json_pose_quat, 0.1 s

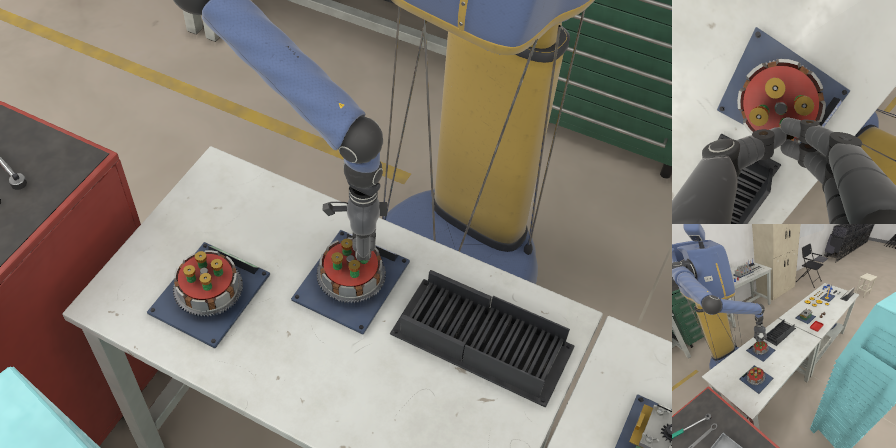R 606 123 125, 0 0 -100, -79 -61 0, 0, tips 0 -9 173, 15 5 173, -15 7 173. Base. Camera 1534 888 1749, -46 -41 -79, -65 76 -3
{"arm": {"position": [0.606, 0.123, 0.125], "rotation": [0.000, 0.899, -0.439, -0.002], "gripper": 0.000, "thumb": [0.000, -0.009, 0.173], "index": [0.015, 0.005, 0.173], "middle": [-0.015, 0.007, 0.173]}, "base": [0.000, 0.000, 0.000]}

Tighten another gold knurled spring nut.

{"arm": {"position": [0.606, 0.121, 0.113], "rotation": [0.000, 0.779, -0.628, -0.003], "thumb": [0.000, -0.005, 0.172], "index": [0.015, 0.007, 0.175], "middle": [-0.015, 0.007, 0.175]}}
